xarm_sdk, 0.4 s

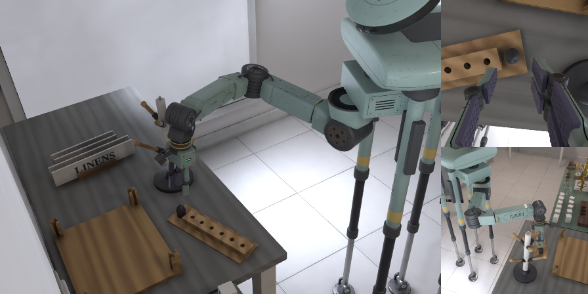R 751 10 122, 13 6 -99, 52 -85 2, 44. Base. Camera 683 1168 1101, -5 -81 -59, -99 11 -7
arm.set_servo_cartesian([751.0, 10.3, 121.8, 179.1, -7.9, 31.4])
arm.set_gripper_position(311)
base.move(0.0, 0.0, 0.0)

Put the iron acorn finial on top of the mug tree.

arm.set_servo_cartesian([760.9, 20.8, 83.3, 180.1, -0.1, 13.9])
base.move(0.0, -0.2, 0.0)
